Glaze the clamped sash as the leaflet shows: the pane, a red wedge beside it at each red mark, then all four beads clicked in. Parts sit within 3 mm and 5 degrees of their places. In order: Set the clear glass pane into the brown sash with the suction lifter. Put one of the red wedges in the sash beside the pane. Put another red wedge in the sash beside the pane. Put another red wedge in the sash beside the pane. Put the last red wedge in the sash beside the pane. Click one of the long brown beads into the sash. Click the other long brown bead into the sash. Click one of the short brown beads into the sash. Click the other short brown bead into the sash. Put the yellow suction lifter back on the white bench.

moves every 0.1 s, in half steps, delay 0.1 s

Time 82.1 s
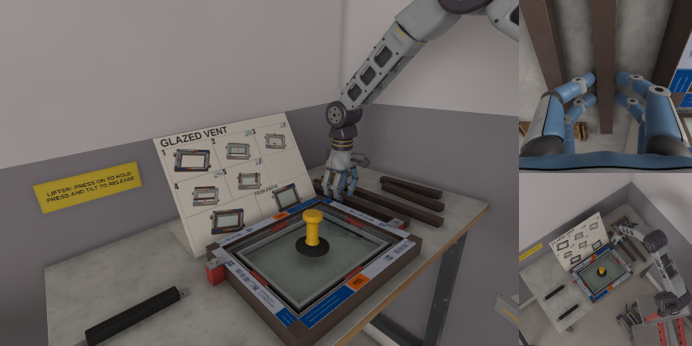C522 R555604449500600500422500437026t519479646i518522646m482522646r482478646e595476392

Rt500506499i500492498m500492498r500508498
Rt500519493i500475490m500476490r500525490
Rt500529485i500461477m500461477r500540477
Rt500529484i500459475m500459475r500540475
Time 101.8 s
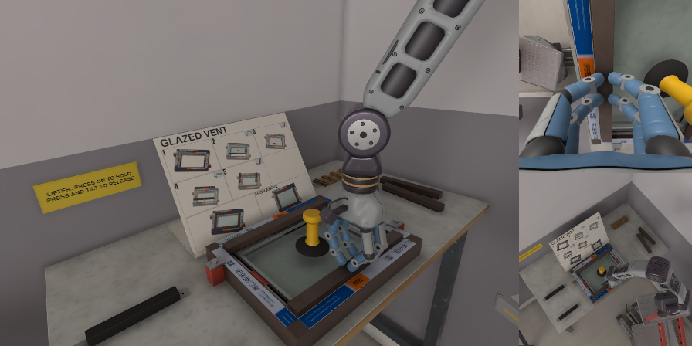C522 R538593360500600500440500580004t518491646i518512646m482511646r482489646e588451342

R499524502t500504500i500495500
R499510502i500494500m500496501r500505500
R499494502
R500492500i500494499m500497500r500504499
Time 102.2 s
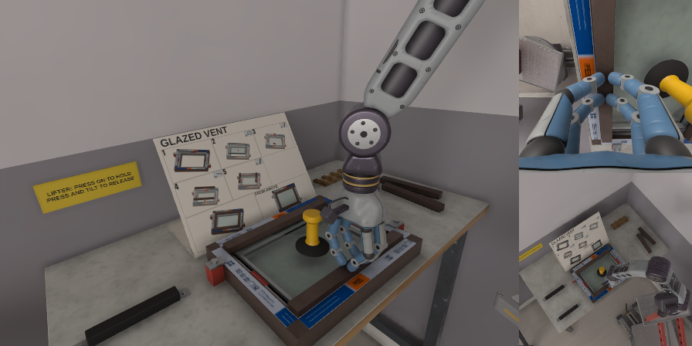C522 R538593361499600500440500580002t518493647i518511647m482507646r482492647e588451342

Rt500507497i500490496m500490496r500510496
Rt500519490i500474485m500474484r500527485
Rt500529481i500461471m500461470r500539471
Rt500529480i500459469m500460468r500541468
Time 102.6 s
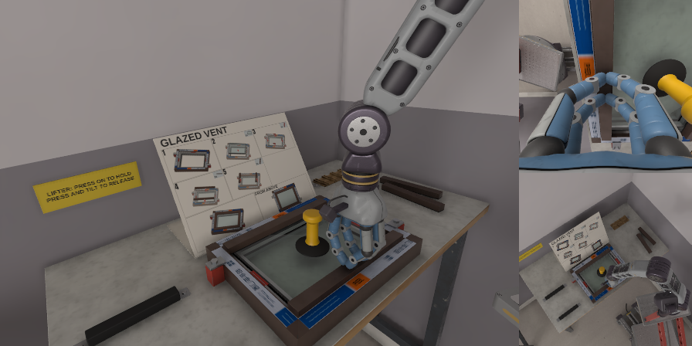C522 R538592361500600500440500580000t518495647i518507647m482505647r482494647e588451342

Rt500529480i500459469m500460468
R502494501500504500500t500527481i500461470m500461470r500539470
R509480508500514500500t500512490i500477484m500478484r500522484
R524470525500528500500t500487499i500506498m500508498r500493498
R552472557500546500500t500477501i500524501m500526501r500475501
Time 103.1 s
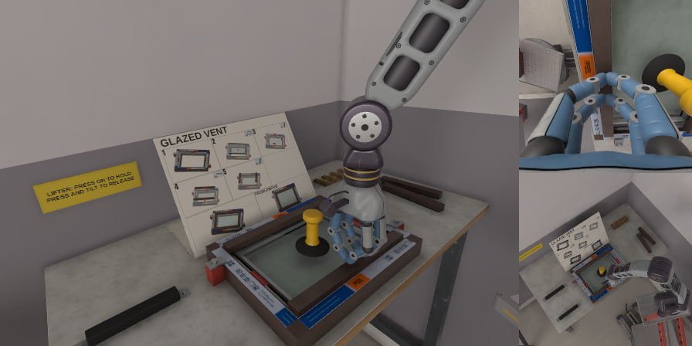C522 R539589362500600500445500583000t518496645i518506645m482505645r482495645e590450341

R578484583500558500500t500474502i500526503m500526502r500474502
R590492595500560500500t500482501i500520502m500520502r500480502
R592496596500556500500t500493500i500508500m500508500
R592498596501554498500i500502500m500502500r500498500
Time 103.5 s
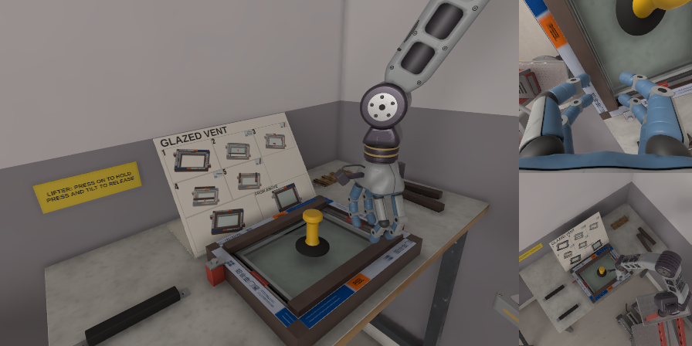C522 R552586376500600500475500597042t518471646i518528647m482528647r482472647e600446347

R593502598501552498500
R591504598503550499500i500499500
R591506598503550499500r500501500
R592506596501550498500t500501500m500499500
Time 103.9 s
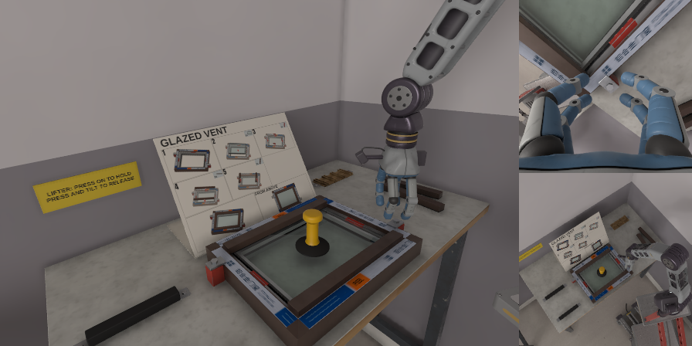C522 R573586398499600500516500599045t518470646i518530647m482530646r482470647e609445356

R591506598501550498500i500499500
R591508598501552498500r500501500
R591510598503552499500
R589514597503554499500
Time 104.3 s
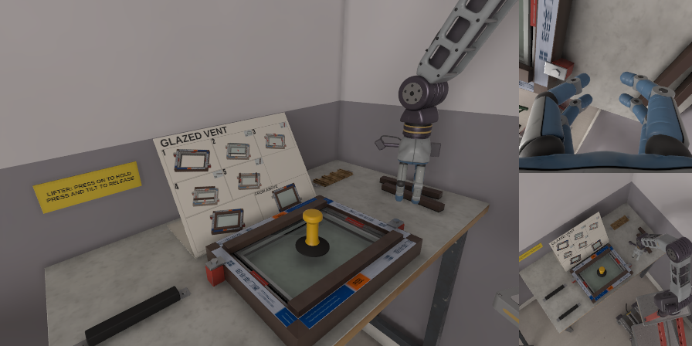C522 R589587415500600499546501589043t518471646i518529647m482530646r482470647e617447367

R585514591501554498500
R573518579501550498500
R557518561501544498500
R536518539503536499500
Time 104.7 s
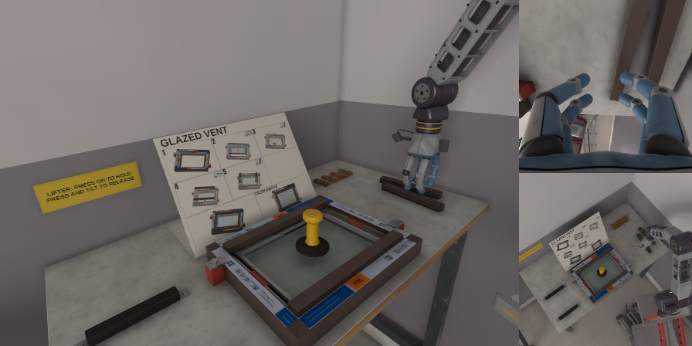C522 R608591434500600500578501563043t518471646i518529647m482529646r482471647e624452378

R519514521501526498500
hold
R501502503500504500500
hold
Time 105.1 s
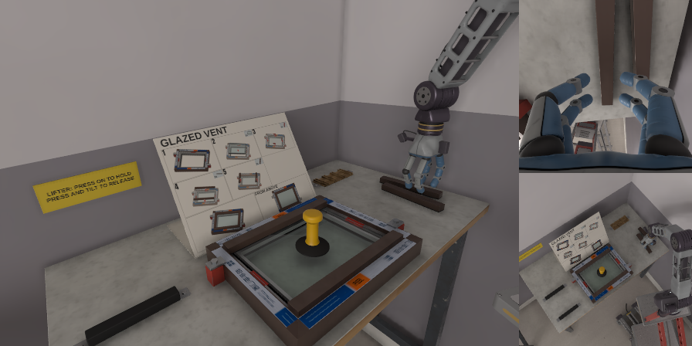C522 R611593439500600500586500550043t518471646i518529647m482529646r482471647e626455383

hold
hold
R502518501
R503536503
R502544505
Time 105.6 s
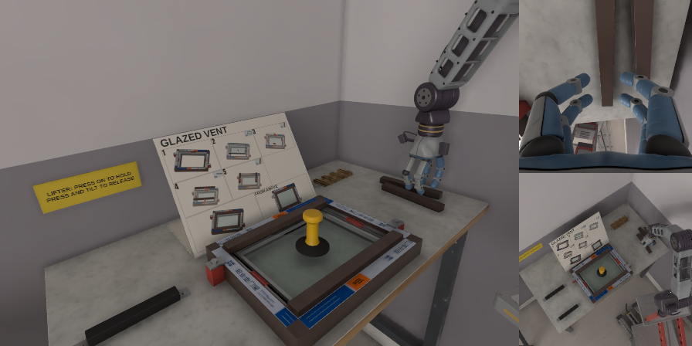C522 R612595439500600500587500550043t518471646i518529647m482529646r482471647e626455383

R501536503t500501500i500498500m500498500r500502500
R502530501t500504500i500494500m500495500r500505500
R500524500t500508500i500491500m500492500r500508500
R500516500t500510500i500490500m500490500r500510500
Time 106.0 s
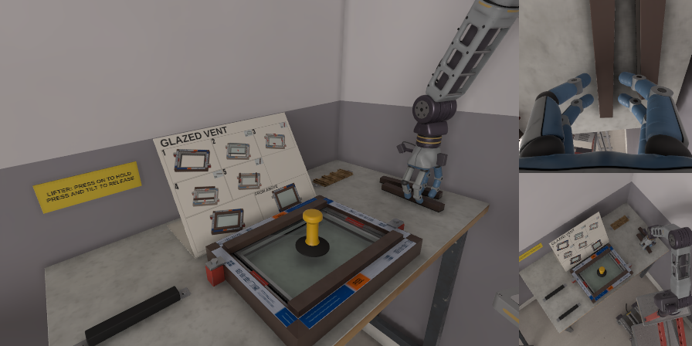C522 R612602439500600500587500550037t518473646i518526647m482527646r482474647e625460389

Rt500504500i500495500m500495500r500505500
Rt500504501i500496500m500495500r500505500
Rt500505498i500491497m500492497r500508497
Rt500517493i500474488m500475489r500526488
Rt500527486i500460477m500462478r500539477
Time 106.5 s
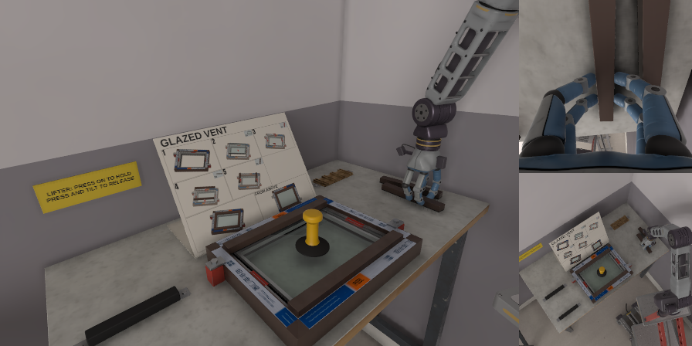C522 R612604439500600500587500550022t518481646i518519647m482519646r482481646e625461390

Rt500527486i500460476m500462478r500539477
Rt500528485i500460475m500461476r500540476
Ri500460475
Ri500459475m500460476
Ri500459474
R498484499
R494456498
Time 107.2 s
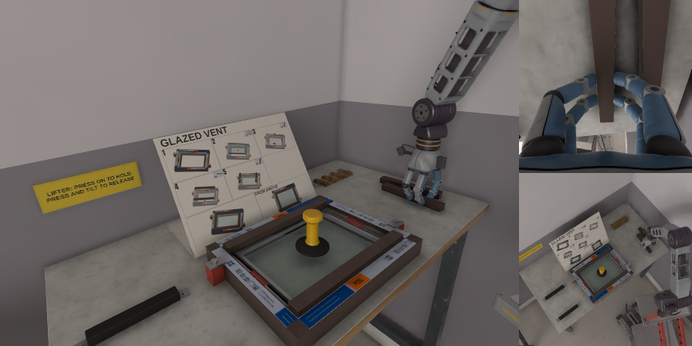C522 R612604439500600500587500550019t518482645i518517646m482518645r482483645e625461390

R471438481502498501500
R435442455504494502500
R403456432504494502500
R391468425504494502500
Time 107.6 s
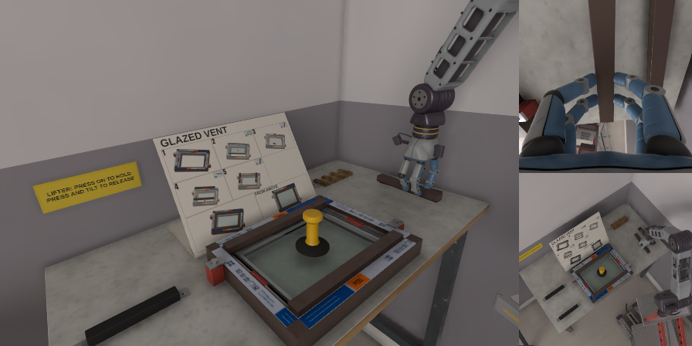C522 R603593433499600502585500552019t518482645i518517646m482518645r482483645e623454381

R388476422501494503500
R386480421501494503500
R388484422501494503500
R387488423503494503500
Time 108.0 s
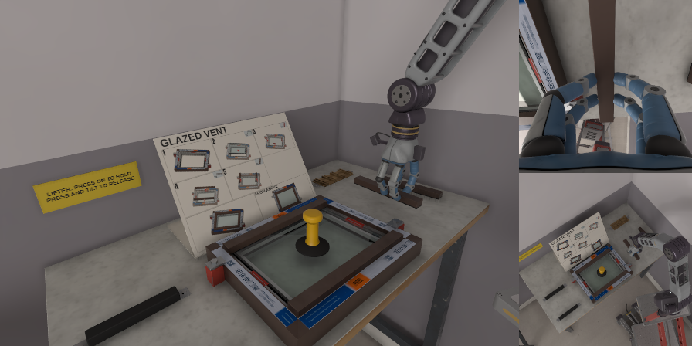C522 R580588417499600503583499555019t518482645i518517646m482518645r482483645e614449369

R394492427503494503500
R406496436
R425504451501496503500
R448514465501496503500
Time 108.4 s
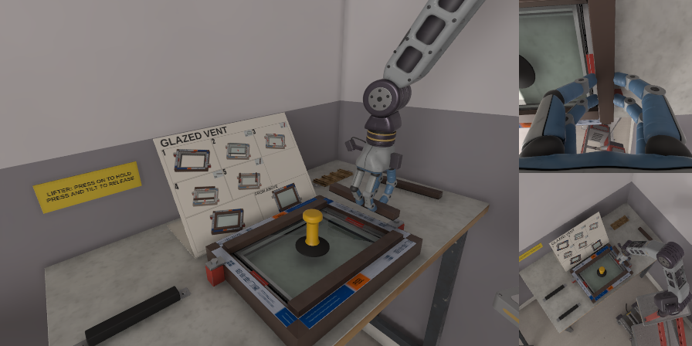C522 R562586405497600505581499558019t518482645i518517646m482518645r482483645e604449360

R470514479
R489508491
R498502499
hold
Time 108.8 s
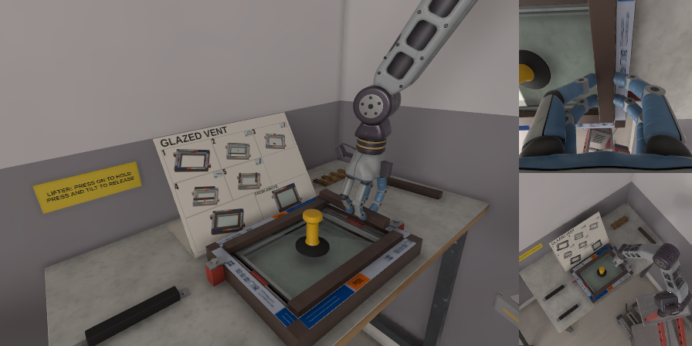C522 R554589399496600506580499559019t518482645i518517646m482518645r482483645e600450359

hold
hold
R501506498499500502500
R503514499
R503520499499500502500
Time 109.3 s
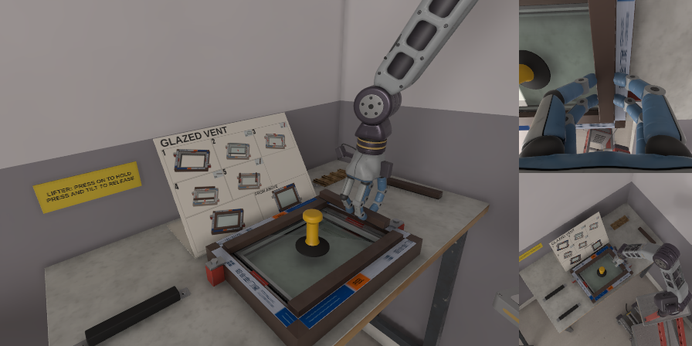C522 R554589399496600506580500559019t518482645i518517646m482518645r482483645e600450359

R503518497
R506512492
R507506488
R506504492498500499500
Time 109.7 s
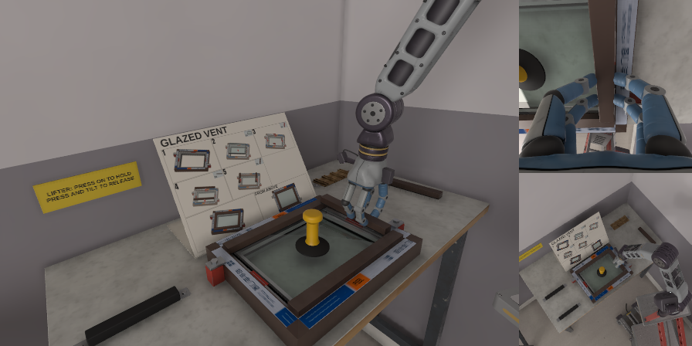C522 R555593399495600505581501559019t518482645i518517646m482518645r482483645e598451360

R504506495495500496500
R503512497493500495500
R505514498493500495500
R506516501495500496500
